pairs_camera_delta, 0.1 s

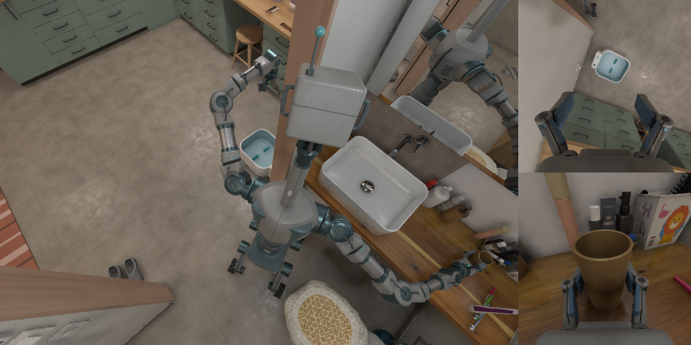R 1049 415 1178, 90 -24 37, 39 83 -40, 58. L 54 -417 1300, -2 44 90, -90 -40 17, 96. Base. Camera 2089, 2 -44 -90

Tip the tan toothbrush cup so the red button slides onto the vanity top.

R: position x=+0 y=-3 z=-5 rotation rx=+1.3 ry=-0.6 rz=+0.3 grip=-8 | L: position x=+0 y=+0 z=+0 | base forward=+0 left=+0 turn_left=+0.0
